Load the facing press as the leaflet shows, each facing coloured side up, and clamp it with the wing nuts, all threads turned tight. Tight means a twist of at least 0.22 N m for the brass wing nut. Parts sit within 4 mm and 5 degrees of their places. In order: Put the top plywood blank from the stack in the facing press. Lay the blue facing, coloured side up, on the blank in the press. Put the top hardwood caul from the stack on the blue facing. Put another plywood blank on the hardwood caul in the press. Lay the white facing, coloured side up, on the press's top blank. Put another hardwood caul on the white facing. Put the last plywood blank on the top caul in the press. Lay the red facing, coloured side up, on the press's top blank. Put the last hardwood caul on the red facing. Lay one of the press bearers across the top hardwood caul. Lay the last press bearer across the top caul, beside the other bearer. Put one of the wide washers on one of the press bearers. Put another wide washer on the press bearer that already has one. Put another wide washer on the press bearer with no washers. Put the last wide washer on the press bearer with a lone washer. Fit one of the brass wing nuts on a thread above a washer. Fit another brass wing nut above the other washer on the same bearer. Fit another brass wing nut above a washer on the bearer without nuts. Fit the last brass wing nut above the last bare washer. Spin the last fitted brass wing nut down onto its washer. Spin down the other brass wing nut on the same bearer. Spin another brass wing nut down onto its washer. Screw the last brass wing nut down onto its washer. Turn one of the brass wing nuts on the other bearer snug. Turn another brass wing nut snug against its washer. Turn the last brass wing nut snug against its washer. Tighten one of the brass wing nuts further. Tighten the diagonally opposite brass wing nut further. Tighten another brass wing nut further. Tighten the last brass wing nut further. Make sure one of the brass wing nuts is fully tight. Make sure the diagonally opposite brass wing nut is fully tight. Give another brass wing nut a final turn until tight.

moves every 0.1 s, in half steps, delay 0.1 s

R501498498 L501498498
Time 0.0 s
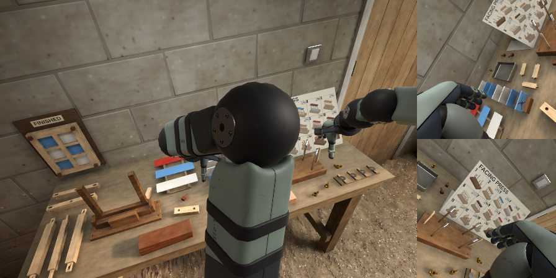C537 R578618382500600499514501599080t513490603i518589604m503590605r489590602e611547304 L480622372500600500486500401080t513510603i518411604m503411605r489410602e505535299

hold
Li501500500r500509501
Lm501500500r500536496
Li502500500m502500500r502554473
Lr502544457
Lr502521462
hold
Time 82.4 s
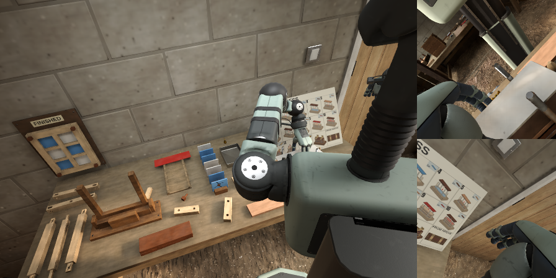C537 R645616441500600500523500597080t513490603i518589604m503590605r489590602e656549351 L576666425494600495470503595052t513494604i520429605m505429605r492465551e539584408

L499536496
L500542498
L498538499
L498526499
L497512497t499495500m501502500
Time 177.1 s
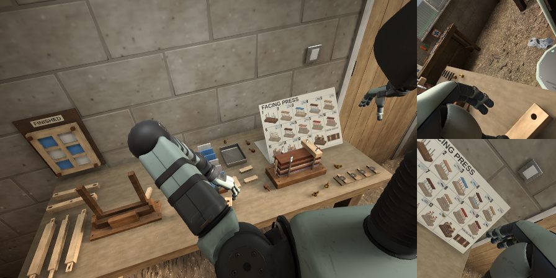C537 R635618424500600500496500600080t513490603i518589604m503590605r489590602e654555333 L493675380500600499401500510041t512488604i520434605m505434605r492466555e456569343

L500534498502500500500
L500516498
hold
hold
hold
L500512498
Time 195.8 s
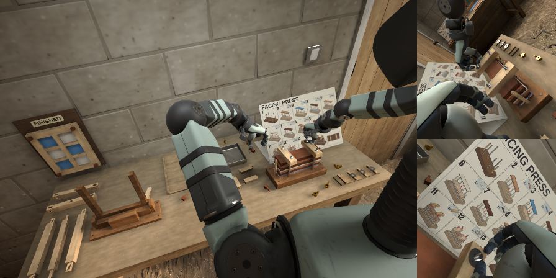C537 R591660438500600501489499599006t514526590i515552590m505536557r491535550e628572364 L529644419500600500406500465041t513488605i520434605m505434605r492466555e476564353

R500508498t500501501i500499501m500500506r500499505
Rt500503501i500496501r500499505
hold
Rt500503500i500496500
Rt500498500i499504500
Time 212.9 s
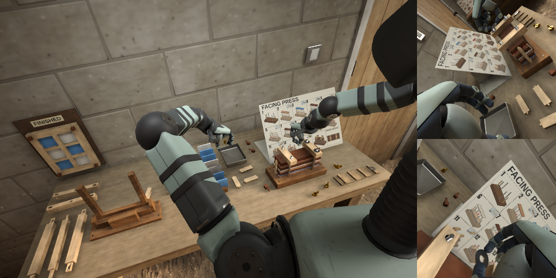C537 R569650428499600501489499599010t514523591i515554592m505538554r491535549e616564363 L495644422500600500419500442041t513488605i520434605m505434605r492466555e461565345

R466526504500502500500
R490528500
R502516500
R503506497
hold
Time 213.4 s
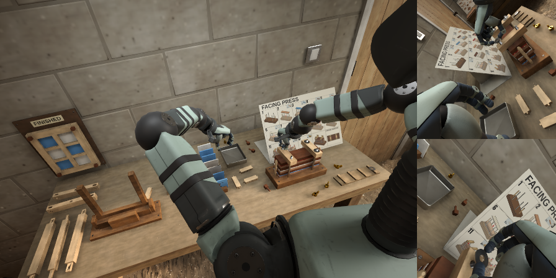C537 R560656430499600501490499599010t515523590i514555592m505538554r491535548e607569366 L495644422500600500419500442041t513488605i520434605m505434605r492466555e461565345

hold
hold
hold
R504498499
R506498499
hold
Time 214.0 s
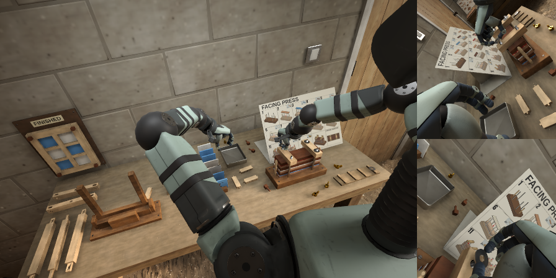C537 R560656430499600501490499599010t515523590i514555592m505538554r491535548e607569366 L495644422500600500419500442041t513488605i520434605m505434605r492466555e461565345

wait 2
R503498495
R504498493
R505502495
R505506497
R504508499
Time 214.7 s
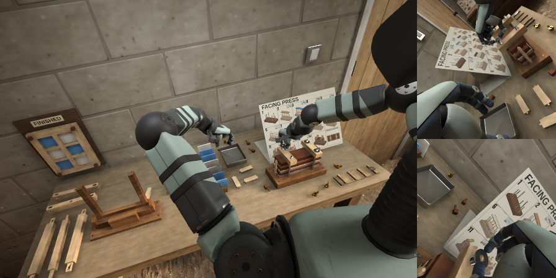C537 R561656429499600501490498599010t515523590i514555592m505538554r491535548e608569366 L495644422500600500419500442041t513488605i520434605m505434605r492466555e461565345

R504506501
R502506500
R501508498
R501512498
R501514498
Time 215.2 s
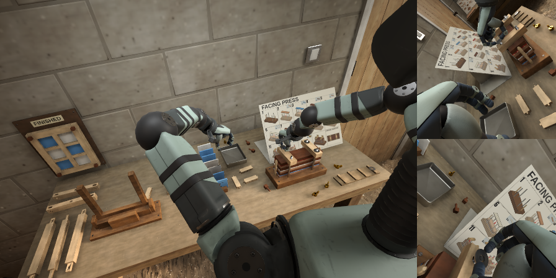C537 R561659429499600501490499599010t515523590i514555592m505538554r491535548e607570366 L495644422500600500419500442041t513488605i520434605m505434605r492466555e461565345

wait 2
R503498497
hold
Rt500503499
Rt500501500i500499500
R501496498t500499500i500501500
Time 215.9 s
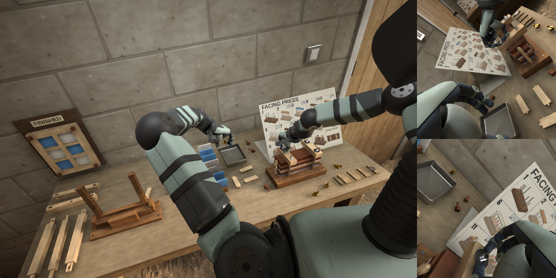C537 R561661429499600501490499599010t515523590i514555592m505538554r491535548e607571367 L495644422500600500419500442041t513488605i520434605m505434605r492466555e461565345

hold
R501496498t500498500i500502500
R503482497t500497500i500503500m500499504r500499503
R505464497t500498500m500500505r500499505
R514450497m500500505
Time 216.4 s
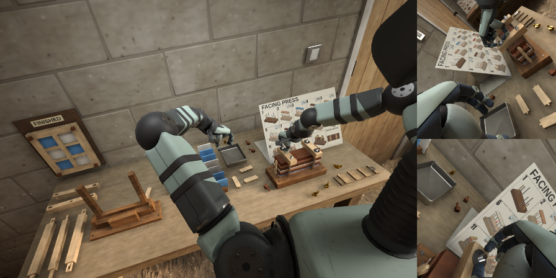C537 R561659429499600501490499599013t515521591i514557592m505537555r491535548e607570366 L495644422500600500419500442041t513488605i520434605m505434605r492466555e461565345

R523442494m500500505r500499504
R544448494r500499503
R566462492500498500500e561482481
R590482491500496500500
R606496489500496500500
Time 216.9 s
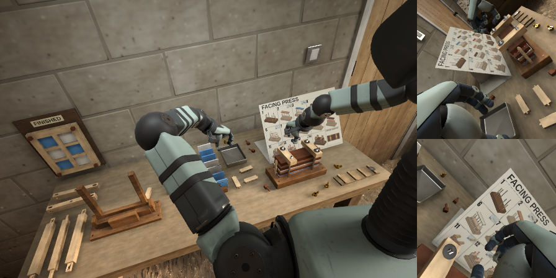C537 R570647429499600502489498599014t515520590i514558592m505537562r492533555e616563361 L495644422500600500419500442041t513488605i520434605m505434605r492466555e461565345

R617512488500494500500
R620524487500494500500
R620532487500492500500
R618536486500492500500
R616538486498492499500e578538467
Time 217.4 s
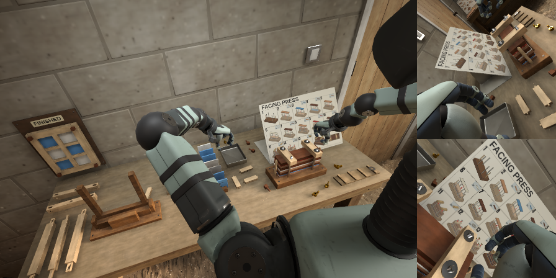C537 R600651426499600502484498599014t515520590i514558592m505537562r491533555e641565354 L495644422500600500419500442041t513488605i520434605m505434605r492466555e461565345

R617538488498494499500
R617540488500494500500
R615540489500492500500
R613544489500492500500
R611548490500494500500
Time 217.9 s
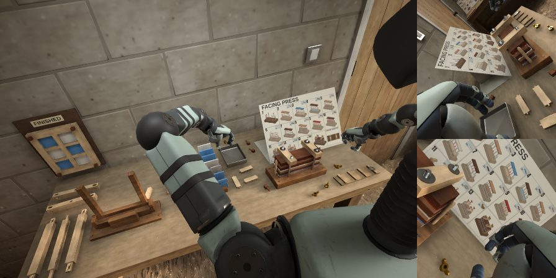C537 R631661423499600500477499597014t515520590i514558592m505537562r491533555e660574344 L496644422500600500419500442041t513488605i520434605m505434605r492466555e461565345

R606558489500496500500
R598564489500496498500
R578570491
R554570493
R526558496
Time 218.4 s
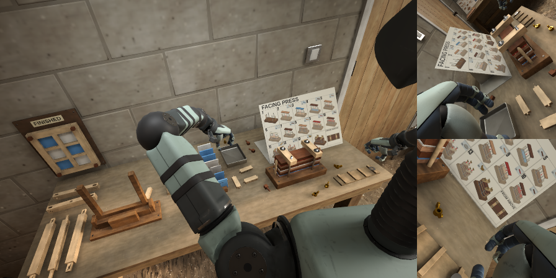C537 R657677421500600500473500596014t515520590i514558592m505537562r491533555e667586341 L496644422500600500419500442041t513488605i520434605m505434605r492466555e461565345

R506538499
R498518499
hold
hold
hold
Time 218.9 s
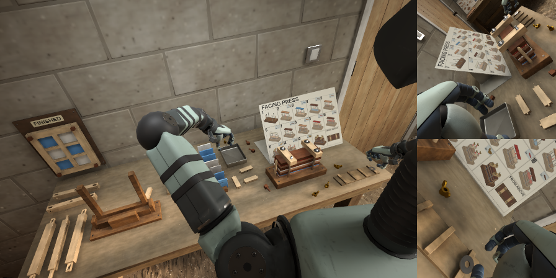C537 R661687421500600500473500596014t515520590i514558592m505537562r491533555e666592343 L496644422500600500419500442041t513488605i520434605m505434605r492466555e461565345

hold
hold
R498498499
R495496497
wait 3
R501510496
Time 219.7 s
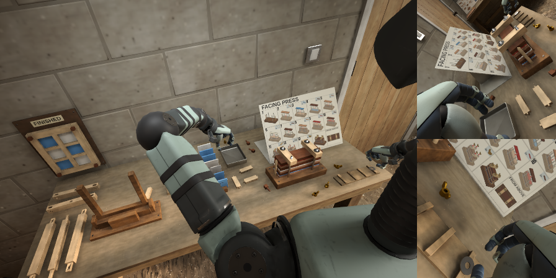C537 R661687421500600500473500596014t515520590i514558592m505537562r491533555e666592343 L496644422500600500419500442041t513488605i520434605m505434605r492466555e461565345

R502522493500498502500
R502530493
R501530496500500500500
R498526499
R498518499
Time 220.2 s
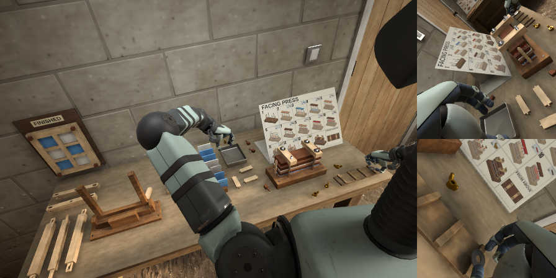C537 R661693420500600500472500596014t515520590i514558592m505537562r491533555e665596345 L496644422500600500419500442041t513488605i520434605m505434605r492466555e461565345

R498508499
Rt499500500
R499506496
Ri499502501
Rt500501501i500499501
Rt500505501i500496501
hold
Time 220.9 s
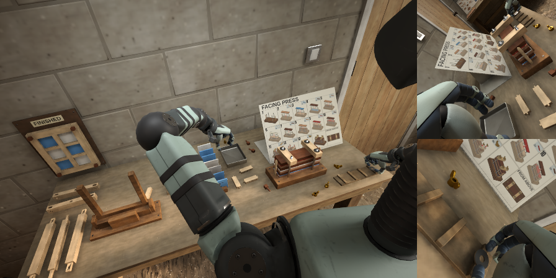C537 R661695420500600501472499596013t514521590i514557591m505537562r491533555e665597346 L495644422500600500419500442041t513488605i520434605m505434605r492466555e461565345

Ri500495500
Rt500500499i500499500
Rt500502499i500497499m500500499r500501499
Rt501503498m500500497r500500497
Ri501496499
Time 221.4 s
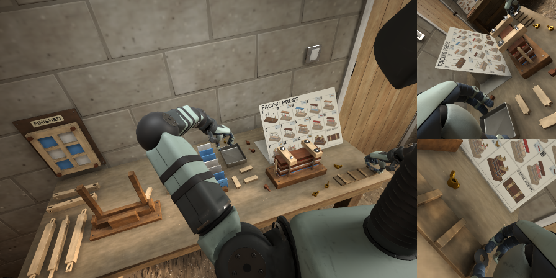C537 R661695421500600501472499596010t514522590i515554591m505537561r491534554e665597346 L495644422500600500419500442041t513488605i520434605m505434605r492466555e461565345

Rm500500497r500500498
Rt500503499m500500497r500500498
hold
Rm500500497r500500498
R501500494e503506497
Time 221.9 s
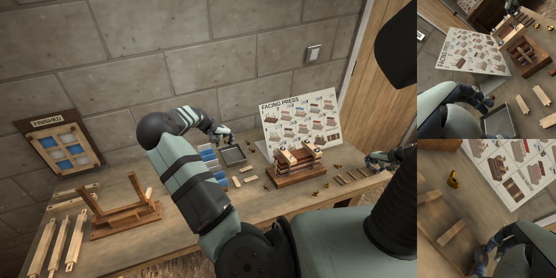C537 R661695421500600501472499596010t515523590i515555591m505537557r492534551e665597346 L495644422500600500419500442041t513488605i520434605m505434605r492466555e461565345

R501494494
R499486494m500500499r500501499
R495480495
R481474490
R463472482
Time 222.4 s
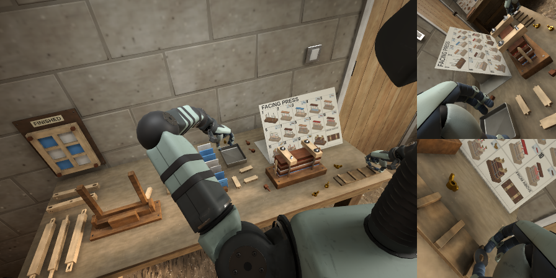C537 R661692420500600500472500596010t515523590i515555592m505537554r491535549e666596344 L496644422500600500419500442041t513488605i520434605m505434605r492466555e461565345

R442464473500502500500r500501499
R423456463
R407448457500504500500
R398444455500504500500
R395442457500506498500
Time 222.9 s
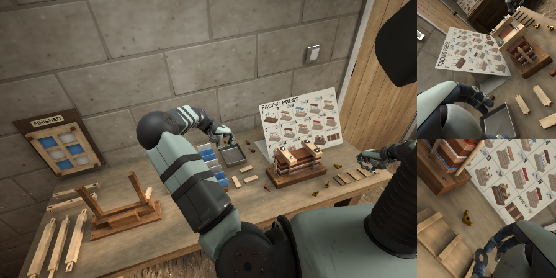C537 R642682411499600500475499597010t515523590i515555592m505537554r491536548e669587338 L496644422500600500419500442041t513488605i520434605m505434605r492466555e461565345

R394442462500506498500
R392440471500506500500e467456524
R392440479500506500500
R390440488500508500500
R390442496500508500500
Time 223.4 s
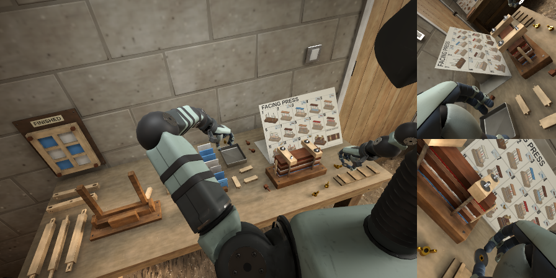C537 R614666404500600500481500598010t515523590i515555592m505537554r491536548e662575341 L496644422500600500419500442041t513488605i520434605m505434605r492466555e461565345

R389442508500508502500
R391442516500506502500
R390444522500506500500e394460538
R391450526500506500500
R395464527500506502500
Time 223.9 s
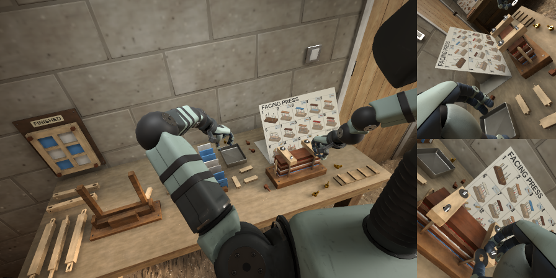C537 R584651408500600501487499599010t515523590i515555592m505537554r491536548e636560353 L495644422500600500419500442041t513488605i520434605m505434605r492466555e461565345

R405482525500504502500
R430508519t500502499
R455530511t500501500i500497499m500500501r500500501
R481538505
R496534501m500500502r500499502
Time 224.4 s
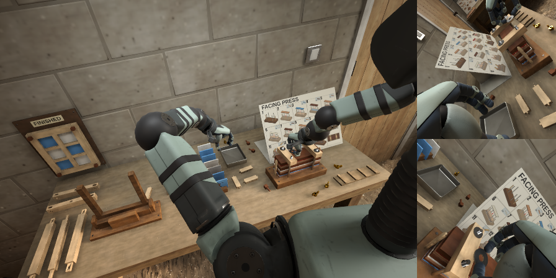C537 R565652413500600501489499599009t515523591i515554591m505537555r491536549e615560360 L495644422500600500419500442041t513488605i520434605m505434605r492466555e461565345

R502520500t500503499i500498499
R503506497500502500500i500498500
Rm500500501
Rt500501501i500498501m500500506r500499505
Rt500503501i501496501
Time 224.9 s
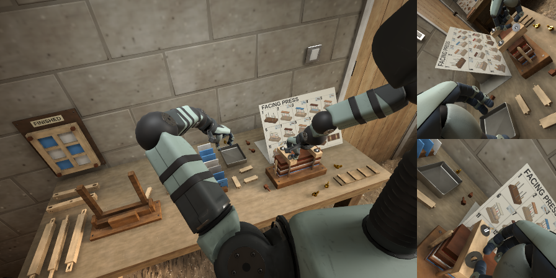C537 R565656413500600501490499599005t515526590i515551591m505537557r491535550e613562362 L495644422500600500419500442041t513488605i520434605m505434605r492466555e461565345

Rt500504501i501496501
R504500499t500504500i501495500
R506500499t500504500i500495500
Rt500504499i500495499
Rt500504500
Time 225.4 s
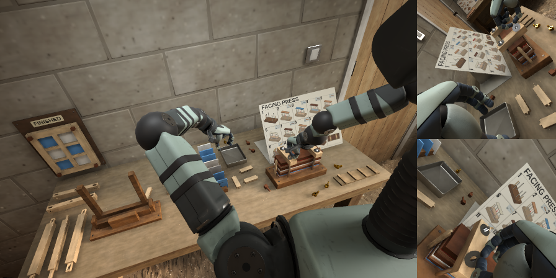C537 R565656414500600501490499599000t515531591i516544592m505537562r491534555e613562362 L495644422500600500419500442041t513488605i520434605m505434605r492466555e461565345

Rt500501500i500504500
Rt500496500i499508500
Rt500492501i499510500
Rt499489500i498511500
Rt499488500i498511500
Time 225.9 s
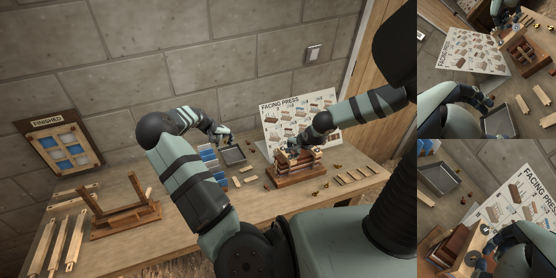C537 R565656414500600501490499599004t515528591i515552592m505537562r491534555e613562362 L495644422500600500419500442041t513488605i520434605m505434605r492466555e461565345

Ri499508500
hold
hold
R501500498
R499506496
R495514495
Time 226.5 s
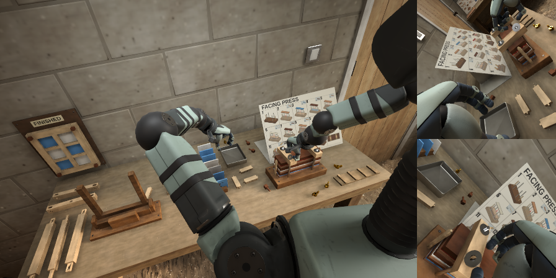C537 R565656414500600501490499599019t514518591i514561592m505537562r491534555e613562362 L495644422500600500419500442041t513488605i520434605m505434605r492466555e461565345

R495518495
R497518497
R499512496
hold
hold
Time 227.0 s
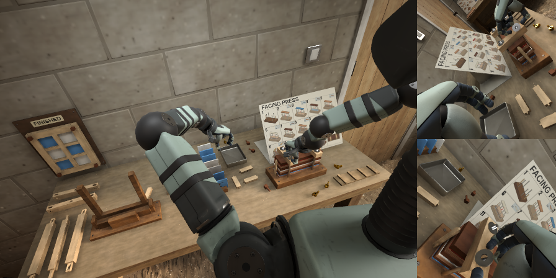C537 R564660413500600501490499599019t514517591i514561592m505537562r491534555e611565363 L495644422500600500419500442041t513488605i520434605m505434605r492466555e461565345

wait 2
Rt500501500i500499500
Rt501505500i501495500
hold
Ri500495500
Ri500495500
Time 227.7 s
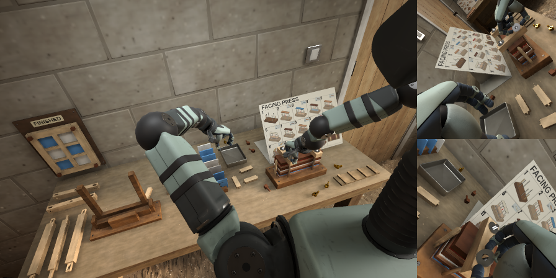C537 R564660413500600501490499599013t514521591i515557592m505537562r491534555e611565363 L495644422500600500419500442041t513488605i520434605m505434605r492466555e461565345

Rt500502500i500495500
Rt499500500i500499500
Rt500501499i501497499m500499499
Rt500499500i500499500m500499500
Rt500503500i500495500
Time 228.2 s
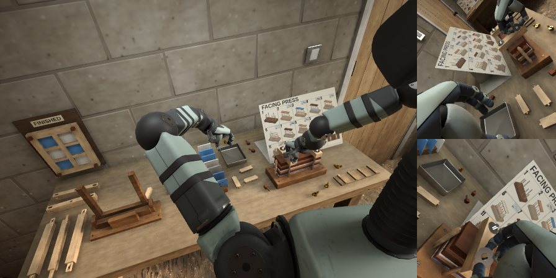C537 R564660413500600501490499599008t514523591i515552592m505537562r491534555e611565363 L495644422500600500419500442041t513488605i520434605m505434605r492466555e461565345

Rt500505500i500495500m500500501
Ri501495500
Rt500504500i501495500
Ri501495500
Rt500503500
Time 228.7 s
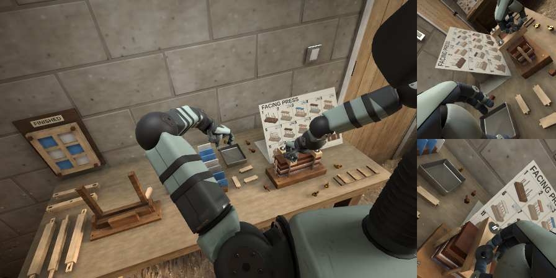C537 R564660413500600501490499599000t514528591i516546592m505536563r491534555e611565363 L495644422500600500419500442041t513488605i520434605m505434605r492466555e461565345

Rt500504499i500497499
R500496498t500505499
Rt500501499
R498494499t501502498i501497498m500500498r500500499
R497494497m500500497r500500498
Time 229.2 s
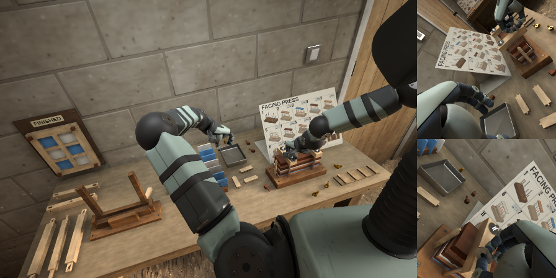C537 R563660413500600501490499599000t514531591i516543592m505536563r491534555e611565363 L495644422500600500419500442041t513488605i520434605m505434605r492466555e461565345

R497492497
R497490497i500498499m500500497r500500498
R497488497t500502500r500501498
R500484498
R500480498
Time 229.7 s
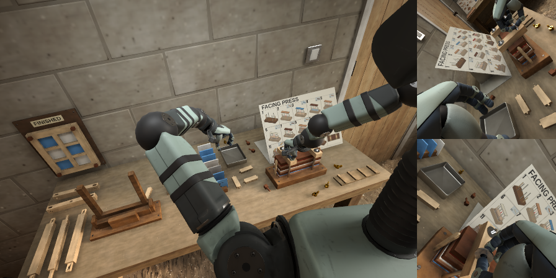C537 R562658413500600501490499599000t515531590i516542591m505536558r491534552e610564363 L495644422500600500419500442041t513488605i520434605m505434605r492466555e461565345

R500480498
hold
hold
hold
R496490491
R485486481
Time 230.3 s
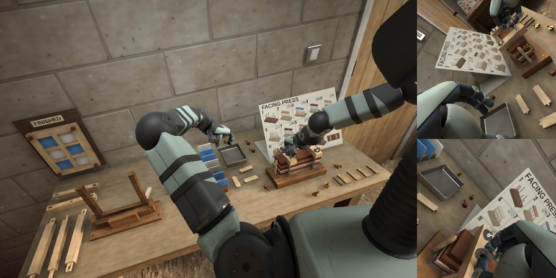C537 R562655413500600501490499599000t514531590i516542591m505536558r491535552e610562361 L495644422500600500419500442041t513488605i520434605m505434605r492466555e461565345

R464498463500496500500
R447520449500492500500
R431542436500490500500
R425558430500486500500
R428568433500484500500
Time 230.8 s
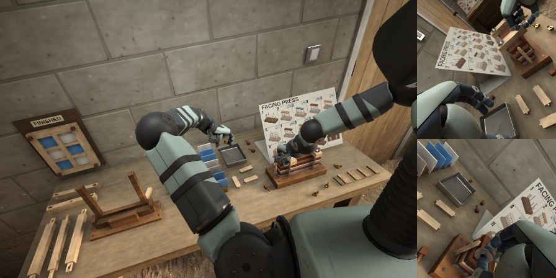C537 R551658403500600501485499599000t514531590i516542591m505536558r491535552e601562361 L495644422500600500419500442041t513488605i520434605m505434605r492466555e461565345

R439574443500486500500e434556516
R451582452500488500500
R462590460500490500500
R473590474500492502500e473592523
R484586483e498598527
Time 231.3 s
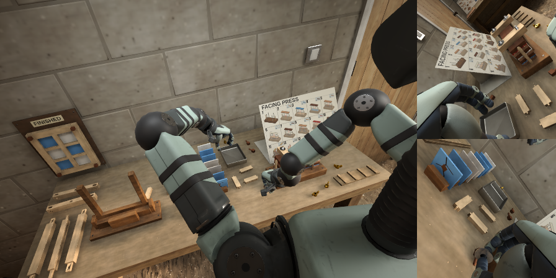C537 R535679389500600500474500596000t514531590i516542591m505536558r491535552e582576364 L495644422500600500419500442041t513488605i520434605m505434605r492466555e461565345

R496568493500498500500e511584522
R501546496
R501522498
hold
hold
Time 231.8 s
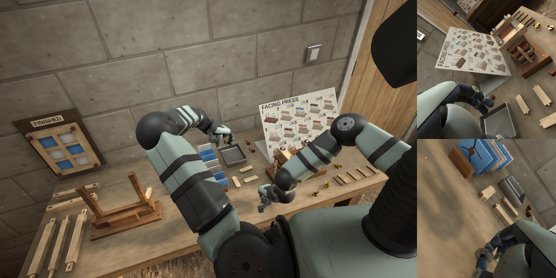C537 R533695386500600500471500596000t514531590i516542591m505536558r491535552e582594368 L495644422500600500419500442041t513488605i520434605m505434605r492466555e461565345

hold
R502506500
R504514499499500502500
R503514497
R501510498
